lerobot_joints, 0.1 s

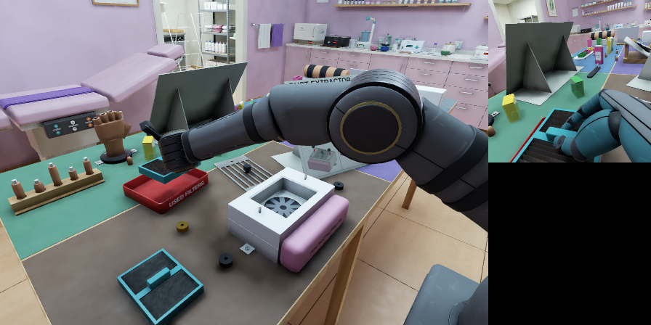R joints -19 56 -3 63 107 -43 -14, 733 79 112, 78 14 -61, 17 -99 0, 1, tips 13 30 104, 13 50 105, 5 38 53. Torso joints 512. Base. Camera 182 385 428, 61 -63 -47, -71 -70 2
{"j1.pos": -18.9, "j2.pos": 55.5, "j3.pos": -2.9, "j4.pos": 62.5, "j5.pos": 107.0, "j6.pos": -43.1, "j7.pos": -14.0, "grip.pos": 2, "thumb_x.pos": 13.3, "thumb_y.pos": 29.9, "thumb_z.pos": 103.9, "index_x.pos": 13.2, "index_y.pos": 49.7, "index_z.pos": 104.9, "middle_x.pos": 5.3, "middle_y.pos": 38.1, "middle_z.pos": 52.9, "t1.pos": 512.4, "forward.pos": 0.0, "left.pos": 0.0, "turn_left.pos": 0.0}

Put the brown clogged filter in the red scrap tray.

{"j1.pos": -16.8, "j2.pos": 65.6, "j3.pos": -1.6, "j4.pos": 49.8, "j5.pos": 107.5, "j6.pos": -42.1, "j7.pos": -17.7, "grip.pos": 0, "thumb_x.pos": 14.0, "thumb_y.pos": 40.0, "thumb_z.pos": 100.7, "index_x.pos": 14.6, "index_y.pos": 40.3, "index_z.pos": 101.8, "middle_x.pos": 5.3, "middle_y.pos": 38.1, "middle_z.pos": 52.8, "t1.pos": 512.5, "forward.pos": 0.2, "left.pos": 0.2, "turn_left.pos": 0.0}
